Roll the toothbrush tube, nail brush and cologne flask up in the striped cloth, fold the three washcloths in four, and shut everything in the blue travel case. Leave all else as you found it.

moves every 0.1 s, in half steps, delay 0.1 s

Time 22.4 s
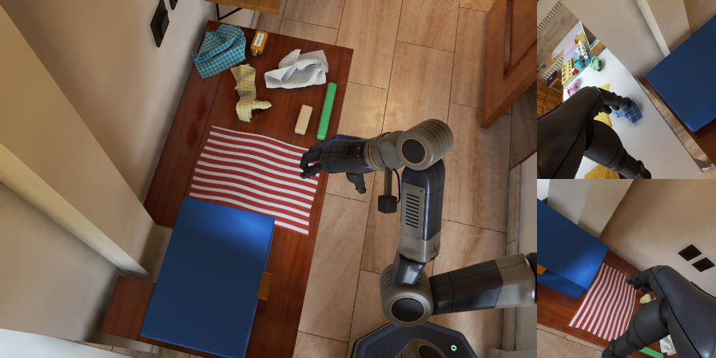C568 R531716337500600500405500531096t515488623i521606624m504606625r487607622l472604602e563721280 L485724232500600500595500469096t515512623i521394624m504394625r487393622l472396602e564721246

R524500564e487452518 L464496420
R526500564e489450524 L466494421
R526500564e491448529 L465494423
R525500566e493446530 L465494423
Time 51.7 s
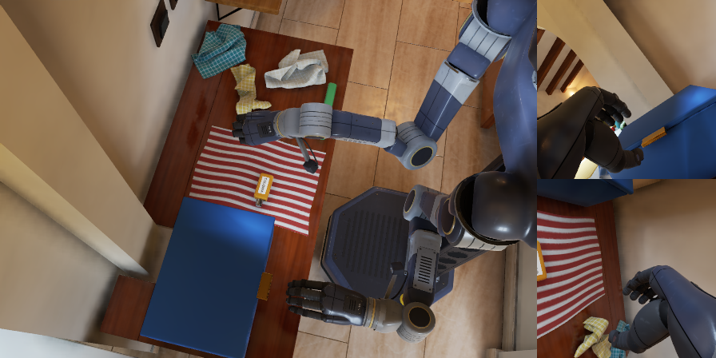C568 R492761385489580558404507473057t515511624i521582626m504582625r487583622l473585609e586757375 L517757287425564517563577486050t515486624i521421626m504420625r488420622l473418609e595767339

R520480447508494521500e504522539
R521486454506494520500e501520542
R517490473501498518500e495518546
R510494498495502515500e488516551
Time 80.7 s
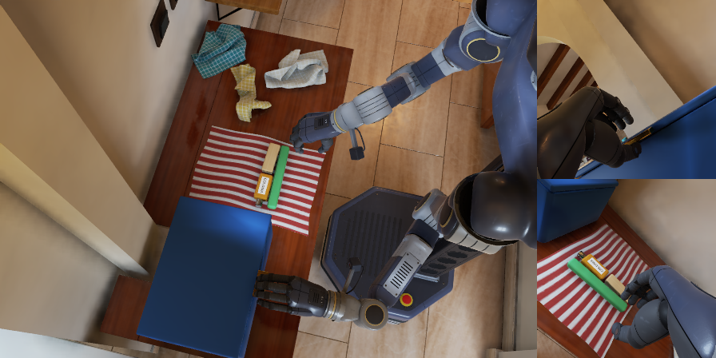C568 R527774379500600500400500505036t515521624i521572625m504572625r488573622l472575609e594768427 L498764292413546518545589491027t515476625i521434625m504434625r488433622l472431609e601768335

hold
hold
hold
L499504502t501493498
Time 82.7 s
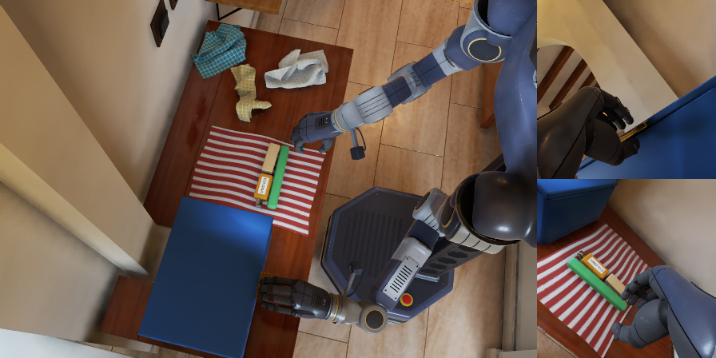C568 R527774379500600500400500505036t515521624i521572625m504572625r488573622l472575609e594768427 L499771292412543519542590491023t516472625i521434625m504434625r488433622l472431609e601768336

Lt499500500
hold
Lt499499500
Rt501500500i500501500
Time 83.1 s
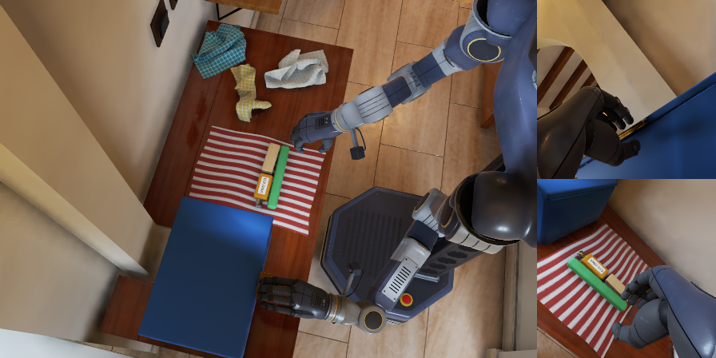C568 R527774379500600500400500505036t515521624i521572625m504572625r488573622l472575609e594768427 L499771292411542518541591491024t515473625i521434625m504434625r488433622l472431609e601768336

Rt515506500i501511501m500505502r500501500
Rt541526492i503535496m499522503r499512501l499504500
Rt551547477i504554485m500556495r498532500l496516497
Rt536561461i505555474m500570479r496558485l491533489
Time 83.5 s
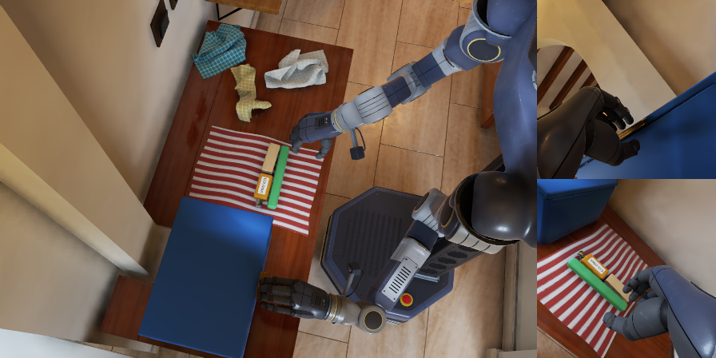C568 R527774379500600500400500505041t543535622i522595625m504586628r487580623l471577609e594768427 L499772292411542518541591491024t515473625i521434625m504434625r488433622l472431609e601768336

Rt505559456i503533480m501554475r496556477l491537482
Rt488539470i502514489r497537478l493527483
Rt492515487i501506494m500504497r499510492
Rt496501501i501499501m500490509r500498501l499507494
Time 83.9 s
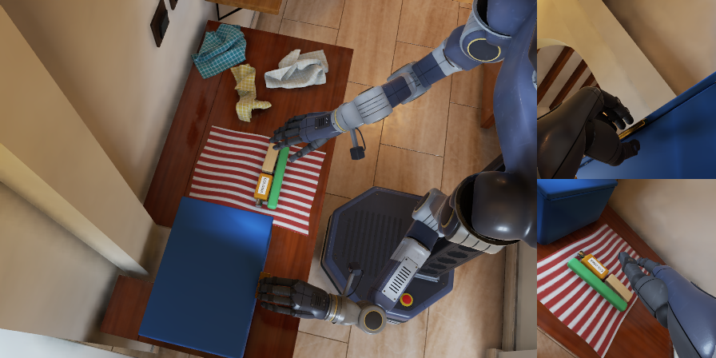C568 R527774379500600500400500505030t562600576i526640602m504650605r483642601l461616591e594768427 L499772292411542518541591491024t515473625i521434625m504434625r488433622l472431609e601768336

Rt497492511i502490509m500445523r502469518l500496504
Rt487486516i502479517m501402497r505420509l506457516
Rt477482515i502476516m501406455r507402469l515422495
Rt476485508m500446440r505431443l515428462
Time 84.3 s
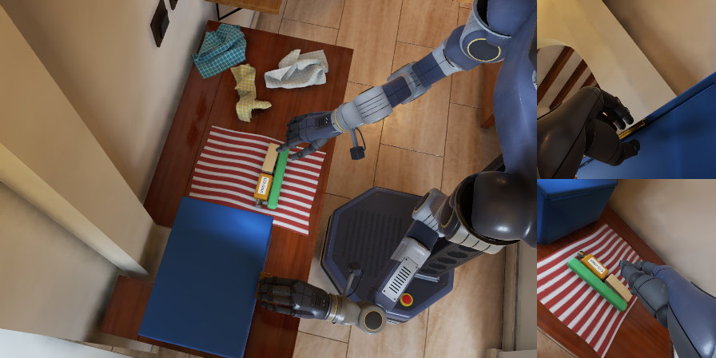C568 R527774379500600500400500505000t553590589i529626613m506570620r486583620l463593604e594768427 L499772292411542518541591491024t515473625i521434625m504434625r488433622l472431609e601768336

Rt484492502i500489505r502477448l518464453
Rt494497499i500494502l506495471
Rt500498501m500501494l499500490
Rt500498501r500500498l500500497
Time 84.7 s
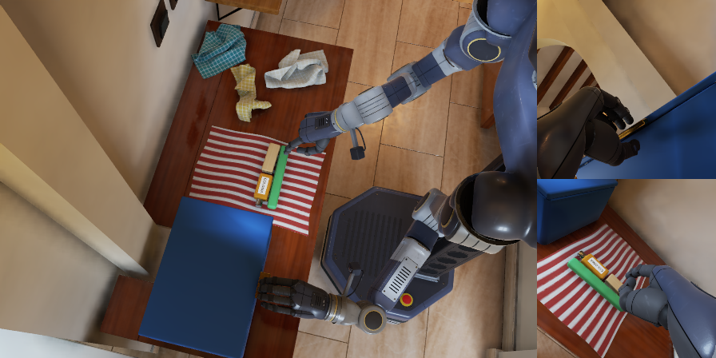C568 R527774379500600500400500505000t533580593i529610621m506539567r490537560l478537558e594768427 L499772292411542518541591491024t515473625i521434625m504434625r488433622l472431609e601768336

Rl500500498e509504489
Rt500499500r500500499e519508473
Rl500501498e520510470
Re520510472
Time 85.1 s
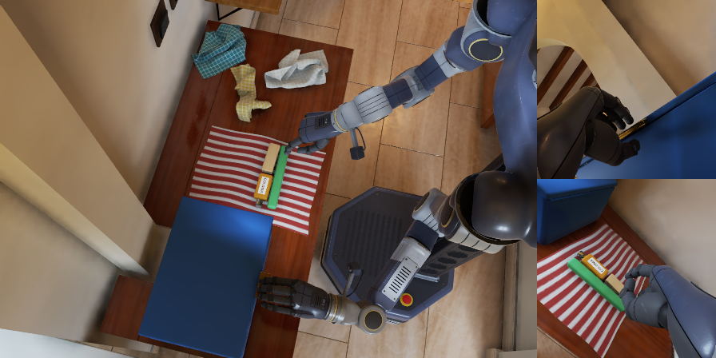C568 R527774379500600500400500505000t533578594i529610621m505540564r490537559l478537555e596769424 L499772292411542518541591491024t515473625i521434625m504434625r488433622l472431609e601767336

Re517508473
Rt499500500e515506476
Re514504478
R502500496499498502500e515504481
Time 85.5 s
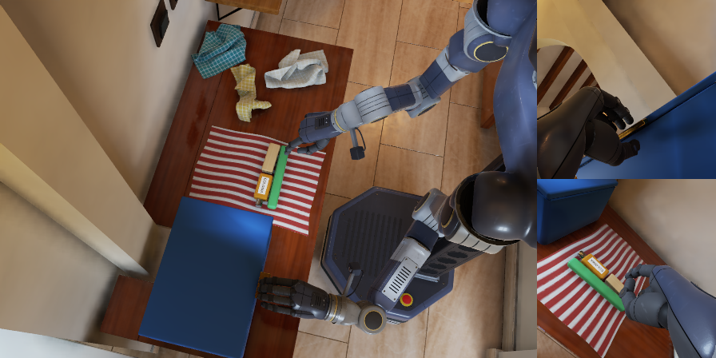C568 R527774379500600500400500505000t533578594i529610621m505540564r490537559l478538554e600771418 L499772292411542518541591491024t515473625i521434625m504434625r488433622l472431609e601768336

R506506481496496509500e533506484 L503500499502506501500
R509512465490496517500 L503500499502514501500
R510514458486496520500 L501498498500518500500
R511512457486494520500 L501498498500518500500
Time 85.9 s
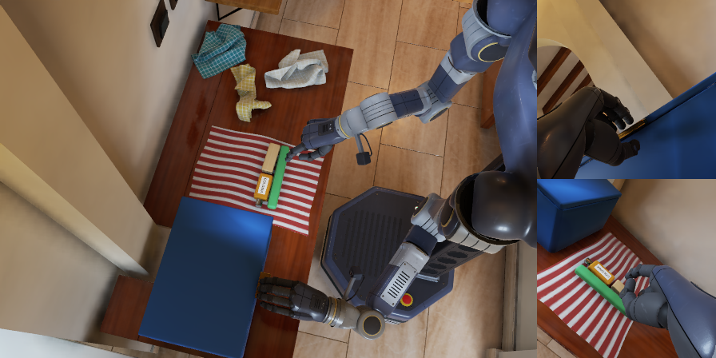C568 R528776374492600494400492503000t532578594i529610621m505540564r490537559l478538554e607772415 L499772292413542525540591489024t515473625i521434625m504434625r488433622l472431609e600769333

R511512457488494521500 L500500500500516500500
R508514458488494521500 L500498500500516500500
R510514458486494520500 L502498501500516500500
R511514457486494522500 L502498501500516500500
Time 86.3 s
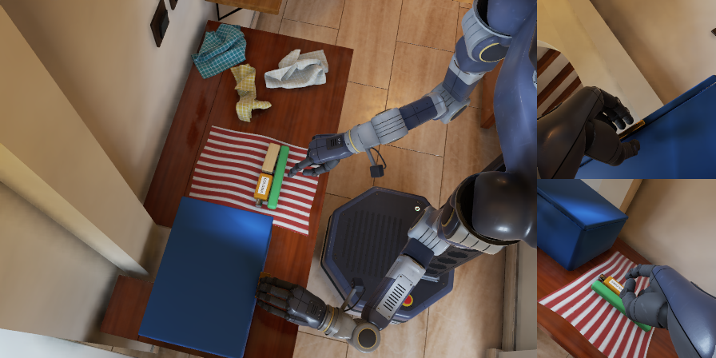C568 R529779364477596484403477500000t532578594i529610621m505540564r490537559l478538554e619772415 L499772292417542536539591484024t515473625i521434625m504434625r488433622l472431609e598771325

R511514457486494522500 L500498500500518500500
R510514458486494520500 L500500500500518500500
R508516458486494520500 L499500502500516500500
R508514458486494520500 L499498502500516500500
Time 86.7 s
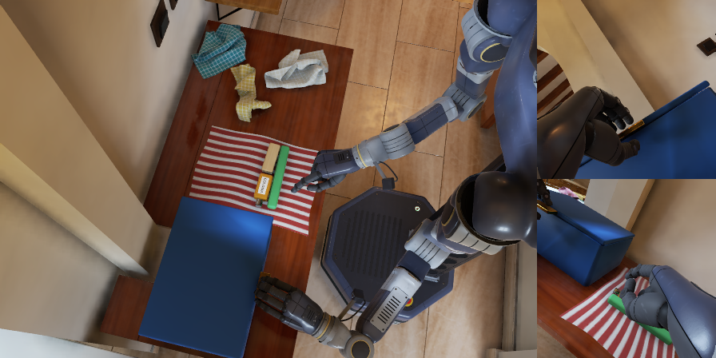C568 R530782354463589473408462499000t532578594i529610621m505540564r490537559l478538554e630771416 L499772292422542547536591479024t515473625i521434625m504434625r488433622l472431609e596772318

R510514458486494520500 L500498500500516500500
R509516456487494518500 L502498501500516500500
R496518446492496512500 L501498503499516502500
R483520435 L498498504499516502500
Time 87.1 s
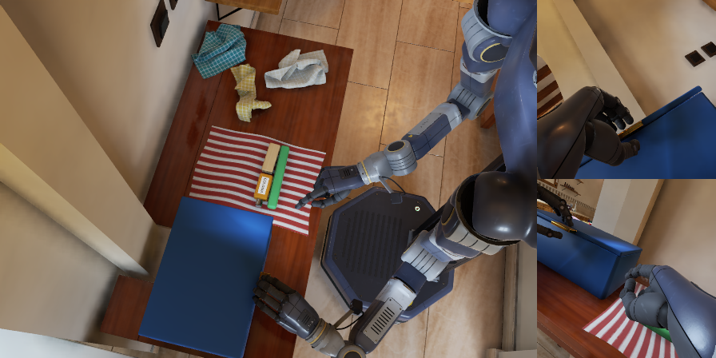C568 R531785343453581464414449499000t532578594i529610621m505540564r490537559l478538554e634770417 L499772293429542556533591474024t515473625i521434625m504434625r488433622l472431609e593773311

R475520434 L498500504500514500500
R475520434 L498500505500514500500
R478520433 L499498508500516500500
R478520433 L501498507500514500500
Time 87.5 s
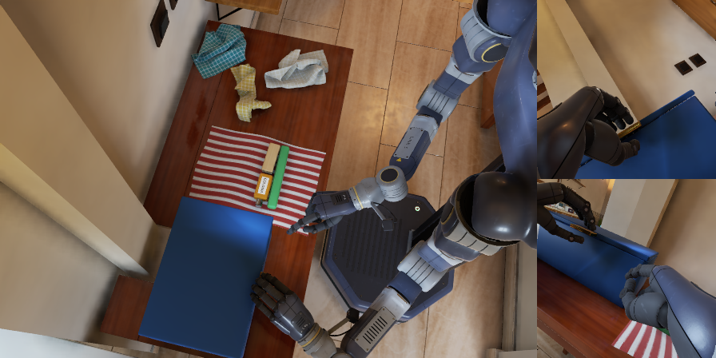C568 R526790328452580463414448499000t532578594i529610621m505540564r490537559l478538554e613773416 L498772294435542564530591470024t515473625i521434625m504434625r488433622l472431609e590773305

R478518433 L501498503498508499500
R480518434 L502498501
R476516441 L504498502500500500500
R471512452 L504498502
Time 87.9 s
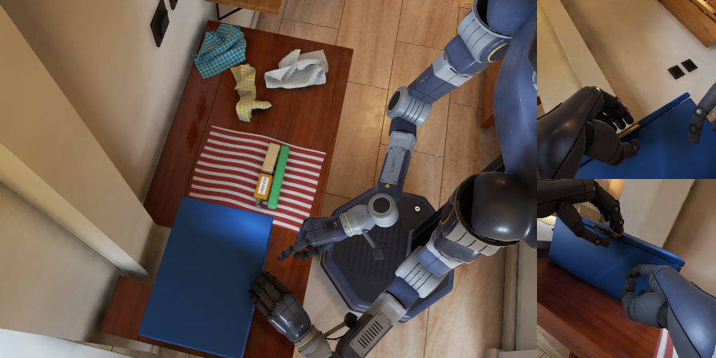C568 R520795312452580464414448499000t532578594i529610621m505540564r490537559l478538554e592769409 L498772294439543567528590468024t515473625i521434625m504434625r488433622l472431609e589772301

R472512456
R473510459
R485506476
R496500494499500502500
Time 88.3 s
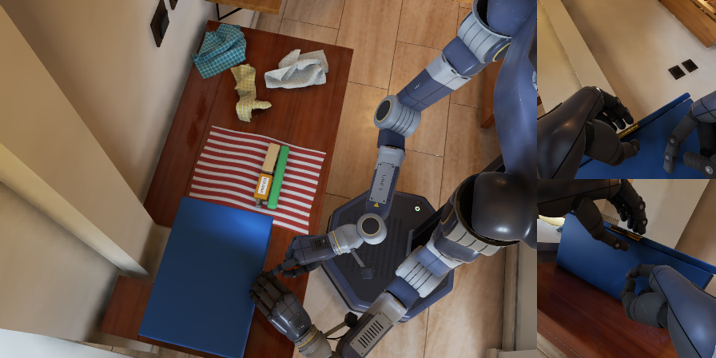C568 R513798303453580464414449499000t532578594i529610621m505540564r490537559l478538554e582764399 L498772294439542567528591469024t515473625i521434625m504434625r488433622l472431609e589772301

hold
hold
R504498502
hold
hold
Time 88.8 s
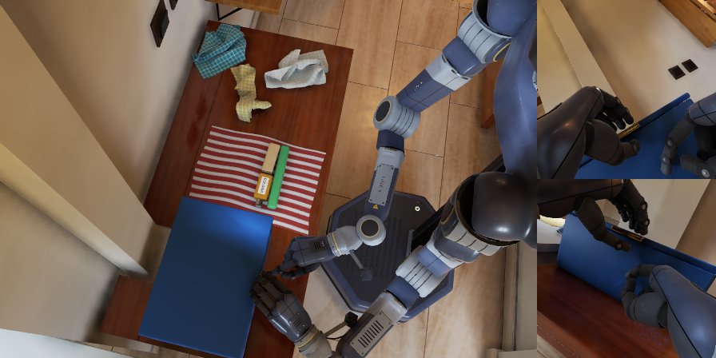C568 R513798303452580463415448499000t532578594i529610621m505540564r490537559l478538554e581763398 L498772295439542567528591469024t515473625i521434625m504434625r488433622l472431609e589772301

R504500502
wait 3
Lt500494500i500504500m500505500r500505500l500505500
hold
Li500504500m500505500r500505500l500505500
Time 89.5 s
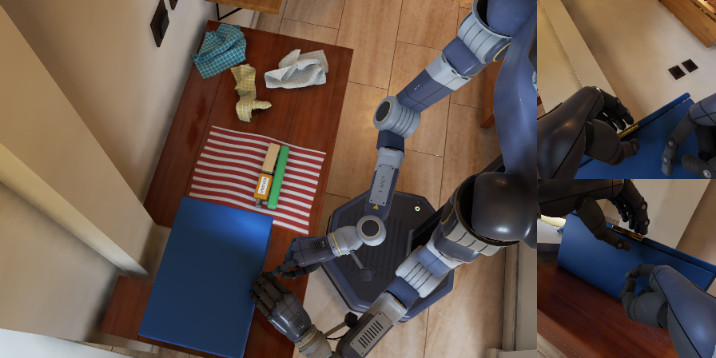C568 R514798303452580463415448499000t532578594i529610621m505540564r490537559l478538554e581763398 L498772294439542567528591469019t515470625i521436625m504436626r488435622l472433609e589772301

Lt500495500i500504501m500500499r500505500l500505500
Lt500495499i500504500r500505500l500505500
Lt500495500i500501500r500501500l500505500
Lt500495500i500499499l500505500
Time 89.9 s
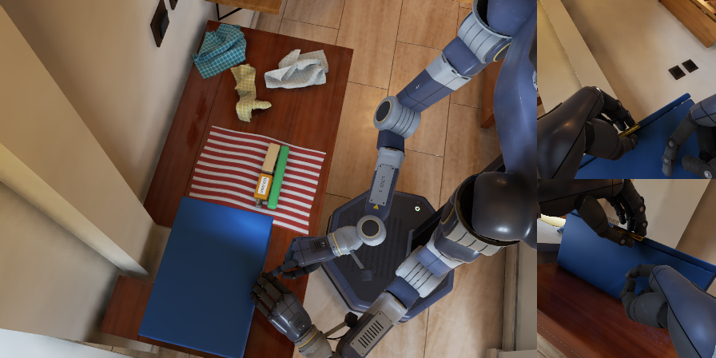C568 R514798303452580463415448499000t532578594i529610621m505540564r490537559l478538554e581763398 L498771294439542567528591469011t515464624i521439626m504437625r487440622l472439609e589772301

Lt500501500i500503499r500502499l500502500
Lt501490496i500510498m500503500r500504499
Lt502479490i499516495m500506498r500505498
Lt503472486i499518493m500508497r501505498
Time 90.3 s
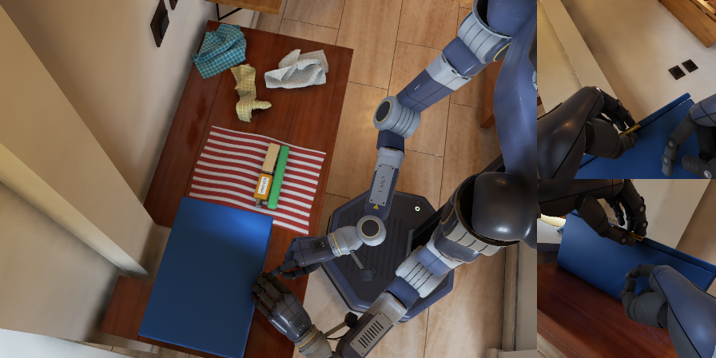C568 R514798303452580463415448499000t532578594i529610621m505540564r490537559l478538554e581763398 L498772295439542567528591469008t515462624i521440626m504437625r487440622l472442609e589772301

Lr501505498
Li499518493
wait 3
R501498503
R497498503
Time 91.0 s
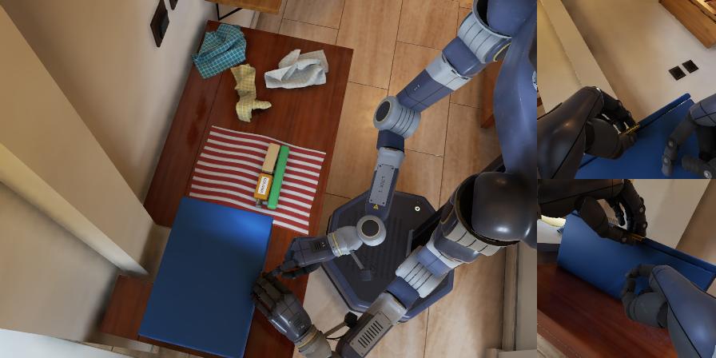C568 R514798303452580463415448499000t532578594i529610621m505540564r490537559l478538554e581763398 L498772295439542567528591469006t515460623i522441626m504438625r488440622l472442609e589772301

R494498504
R492498503
R492498503
R492498503
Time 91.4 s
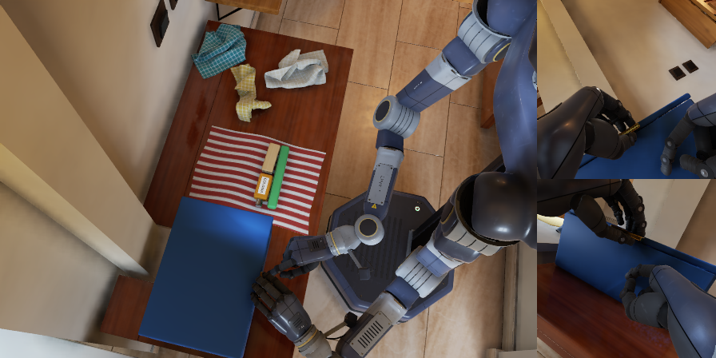C568 R512798303452580463415448499000t532578594i529610621m505540564r490537559l478538554e581763398 L498772295439541567528591469006t515460623i522441626m504438625r488440622l472442609e589772301

R494498504
R494498504i499499501
R491500505
R489500506
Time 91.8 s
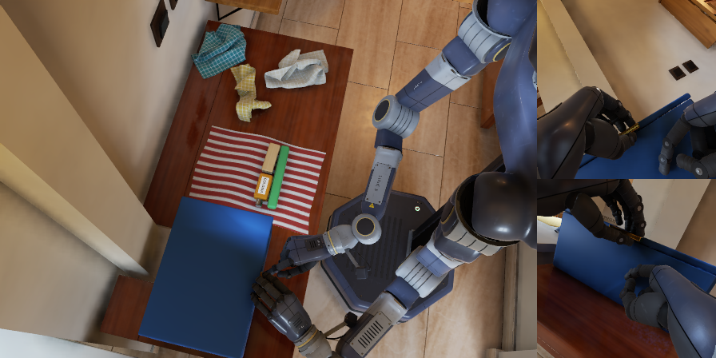C568 R511798303452580463415448498000t532578594i529607622m505540564r490537559l478538554e580763398 L498772295439541567528591469006t515460623i522441626m504438625r488440622l472442609e589772301

R504500502i499504499 L502498501500500500500
hold
Ri499506498
Ri499506498
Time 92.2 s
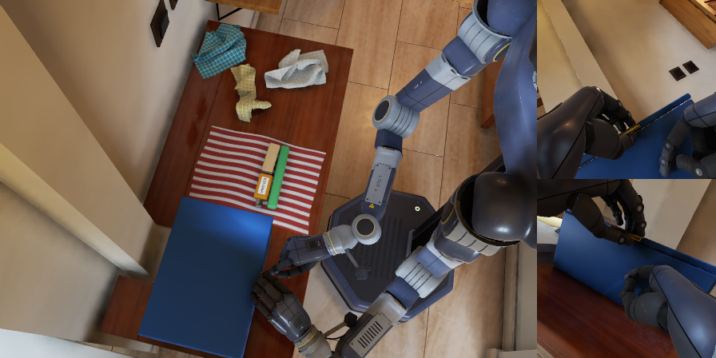C568 R511798303452580463415448498000t532578594i529607622m505540564r490537559l478538554e580763398 L498772295439541568527591470006t515461623i522441626m504438624r488440622l472442609e589772301

hold
Ri499506498
R498498504i499506497
R496498505i500507497
R493498506
R491498505
Ri499508497
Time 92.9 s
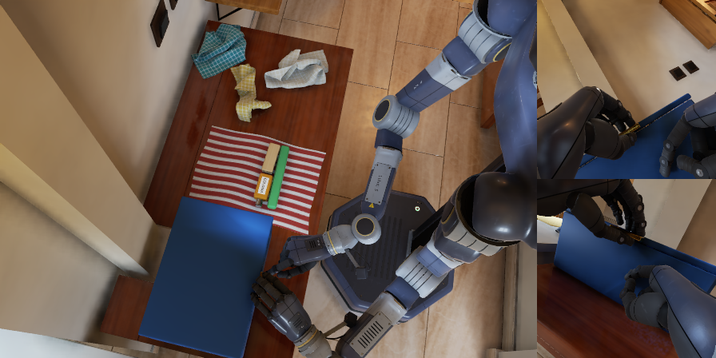C568 R511798303452580463415448498000t532578594i529607622m505540564r490537559l478538554e580763398 L498772295438541567527591470006t515461623i522441626m503438624r488440622l472442609e589772301

R491500505i499509496
Ri499510496 Lt503474488m501507497
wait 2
Ri499511496
hold
Ri499512495
R491498505i499512495
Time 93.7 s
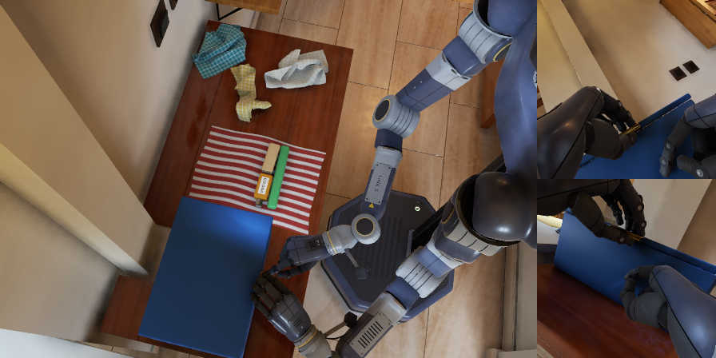C568 R510798303452579463415447498000t532578594i529608622m505540564r490537559l478538554e580763398 L498771295438541567527591470006t515461624i522441626m504439624r488440622l472442609e589772301

Ri499512495
Ri499512495
Ri499512494
Ri499512494 L506496501i498519492
Ri499512494 L506494501
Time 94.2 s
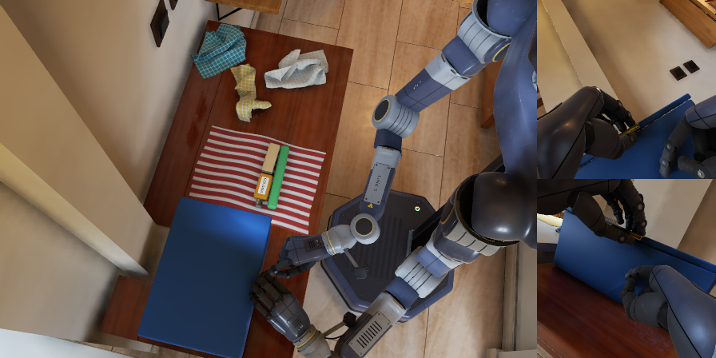C568 R510798303452580463415448498000t532578594i529609621m505540564r490537559l478538554e580763398 L497771295438541567527591470006t515461624i522441626m504439624r488440622l472442609e589772301

R493496506i499512495 L506492501496500498500
Ri499511496 L506490501
L506488501
R493496506i499511495 L506488501499500497500
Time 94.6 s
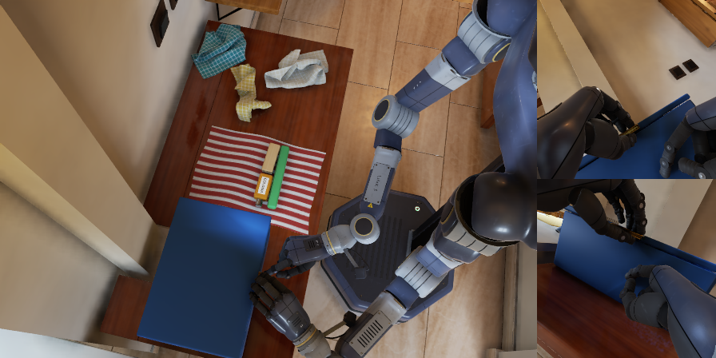C568 R510798303452580463415448498000t532578594i529610621m505540564r490537559l478538554e580763398 L497771295438542567528591469006t514462624i520442625m504440624r488441621l472442609e589772301

L507488499t506472487m500505498r500502499
Ri498511495 L509488500
L509486500498502499500
L509486500496502498500
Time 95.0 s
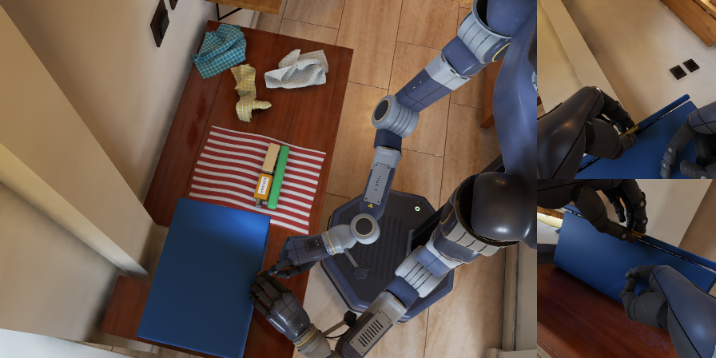C568 R510798303452579463415447498000t532578594i529610621m505540564r490537559l478538554e580763398 L497770295439543567529590469006t514462624i519442625m504440624r488441621l472442609e589772302

L506492501
Ri498512494 L506492501
R491496505 L507492499
L507492499498500499500
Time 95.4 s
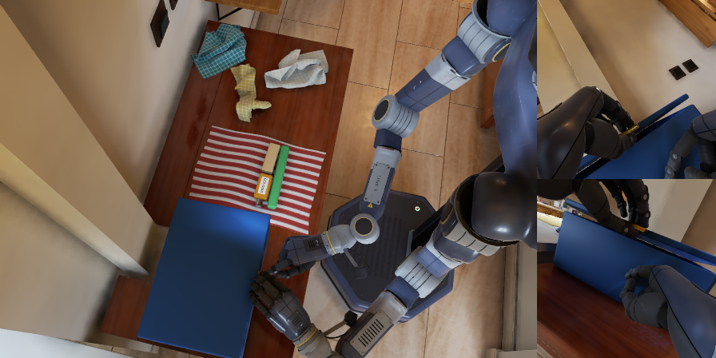C568 R510798303452580463415448498000t532578594i529610621m505540564r490537559l478538554e580763398 L497768295439544567529590468006t515461624i519441625m504440624r487441621l472442609e589772301

R493496506
L509496500
hold
R492496507
R498494505499504497500i498511495
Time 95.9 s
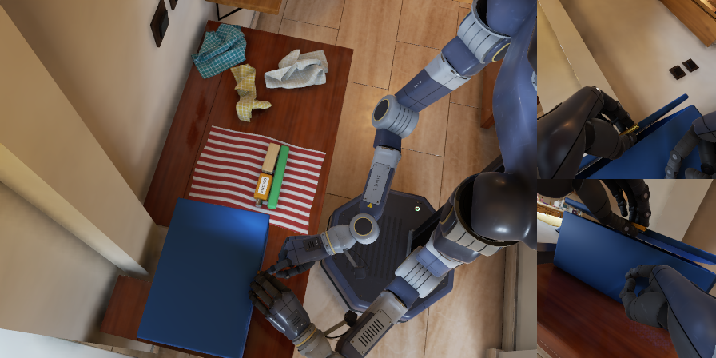C568 R510798303452580463415448497000t532578594i529610621m505540564r490537559l478538554e580763398 L497768295439544566529590467006t515461624i519441626m504440624r487441621l472442609e589772301

R508494506499506497500
R517492510
R520492518498504499500
R524492524i499506497
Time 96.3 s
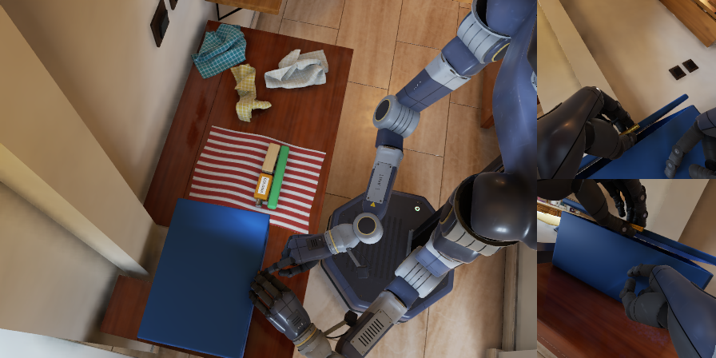C568 R512797304452580464414449499000t532578594i528618618m505540564r490537559l478538554e581764398 L497768295439544566529590467006t515461624i519441626m504440624r487441621l472442609e589772301

R527494523i499500500
R527494523i501492504
R527494523i502490505 Lt505474488r500501500
R520496518i502492504
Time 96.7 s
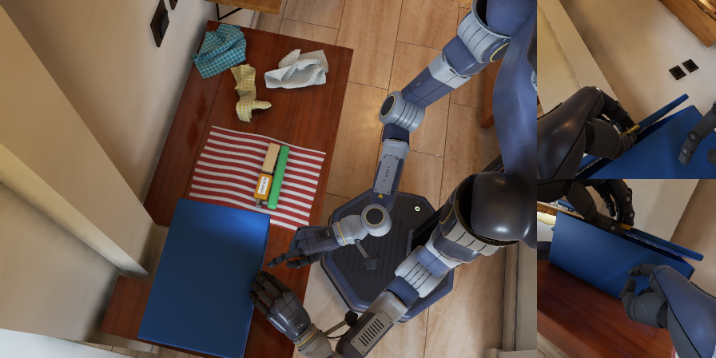C568 R517796310452580464414449500000t532578594i528616619m505540564r490537559l478538554e586767403 L497768295439544566529590467006t515461624i519441626m504440624r487441621l472442609e589772301

R512498508i501495502
hold
Ri500499500
hold
L504492500497496497500t503486495i501510496m500502499r500501500
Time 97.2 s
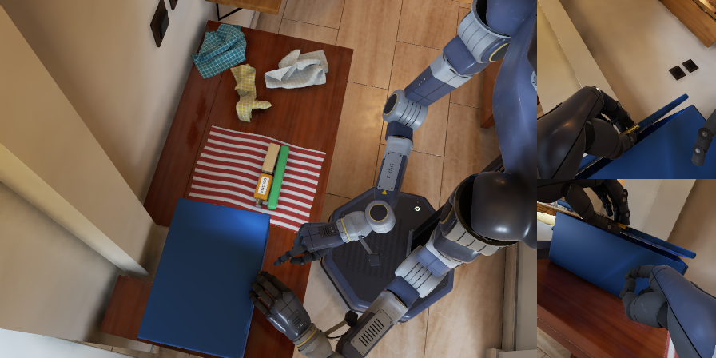C568 R519796311452580464414449500000t532578594i529609622m505540564r490537559l478538554e589768406 L497768295439544566529590467006t515461624i519441626m504440624r487441621l472442609e589772301

L502486501497492497500t500499500i500501500m500501500r500501500
L502482501497490497500t500501500i500498500m500498500r500498500l500498500
L502484501497492497500t500502500i499497500m500496500r500497500l500497500
R501498503 L500484500496496498500t500502499i499497499r500496500l500496500
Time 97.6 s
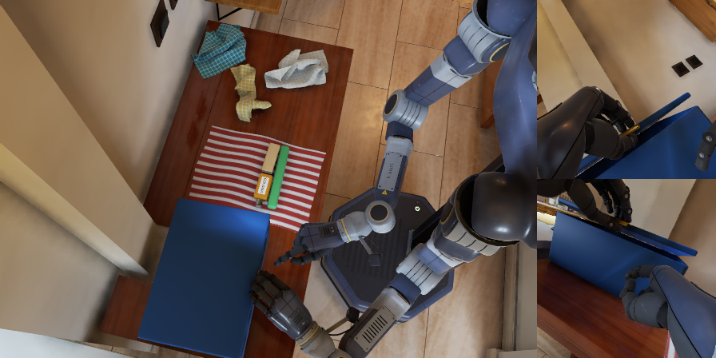C568 R519796311452580464414449500000t532578594i529610621m505540564r490537559l478538554e589768406 L497766295437546563533589468008t515463624i520440626m504440624r487441621l472442609e590772304

L500480500495496498500i499498500m500500501
L499478502495494496500m500503500
L499478502497494497500
L499476502495494496500
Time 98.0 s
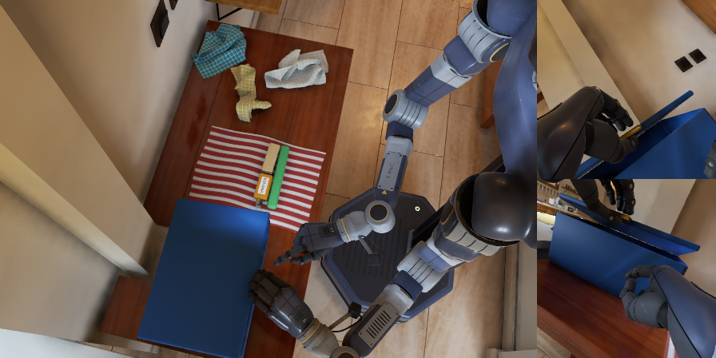C568 R519796311452580464414449500000t532578594i529610621m505540564r490537559l478538554e589768406 L497762294436549559536587466015t515467624i519437626m504438624r487437621l472438609e590773305

L498470504495494496500t499498499
L497468503496492494500t499497499
L495468502494492493500
L494470504494492493500
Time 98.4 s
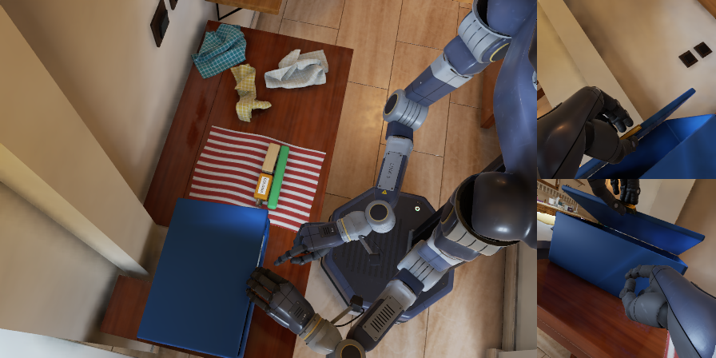C568 R519796311452580464414449500000t532578594i529610621m505540564r490537559l478538554e589768406 L495757294435554554542584466014t515467624i519437626m504440624r487437621l472438609e590773305

L494470504494492493500t499497499
L494468504495492496500
L492468503495492496500t499497500
L495476502495494496500t499497500
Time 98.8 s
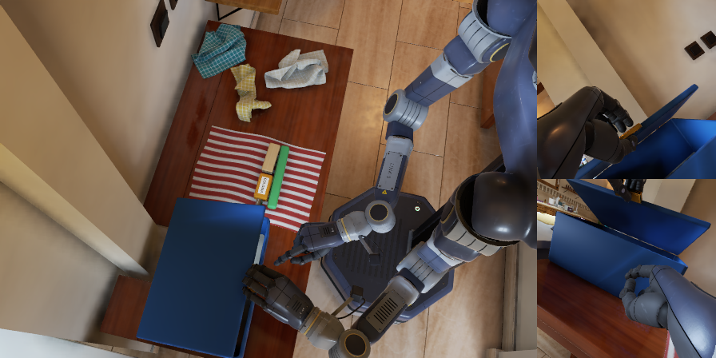C568 R519796311452580464414449500000t532578594i529610621m505540564r490537559l478538554e589768406 L493750295435559548548580465013t515466623i519437626m504440624r487437621l472438609e590772304

L499488502
L502496501500498500500
hold
hold
